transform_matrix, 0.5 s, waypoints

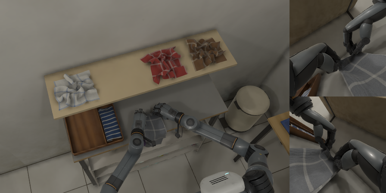R 636 -41 48, 51 38 -77, 62 46 64, 0, tips 17 42 122, 24 56 124, 6 54 124, -13 51 121. L 642 37 50, 58 -26 -77, -70 32 -64, 0, tips 17 -41 123, 24 -55 125, 6 -54 124, -13 -48 121. Base. Camera 18 291 1501, 44 -19 -88, -34 -94 3
right matrix: -0.595 0.622 0.509 0.636 0.804 0.456 0.382 -0.041 0.005 0.636 -0.771 0.048; gripper: 0.000; thumb: 0.017 0.042 0.122; index: 0.024 0.056 0.124; middle: 0.006 0.054 0.124; ring: -0.013 0.051 0.121
left matrix: -0.413 -0.703 0.579 0.642 -0.911 0.318 -0.262 0.037 0.000 -0.636 -0.772 0.050; gripper: 0.000; thumb: 0.017 -0.041 0.123; index: 0.024 -0.055 0.125; middle: 0.006 -0.054 0.124; ring: -0.013 -0.048 0.121
base: 0.000 0.000 0.000

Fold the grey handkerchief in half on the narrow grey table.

right matrix: -0.591 0.657 0.468 0.705 0.807 0.478 0.347 -0.041 0.004 0.583 -0.813 0.034; thumb: 0.019 0.056 0.116; index: 0.023 0.048 0.120; middle: 0.006 0.050 0.122; ring: -0.013 0.052 0.121
left matrix: -0.414 -0.740 0.530 0.712 -0.910 0.334 -0.245 0.037 0.004 -0.584 -0.812 0.039; thumb: 0.019 -0.058 0.116; index: 0.023 -0.043 0.121; middle: 0.006 -0.050 0.122
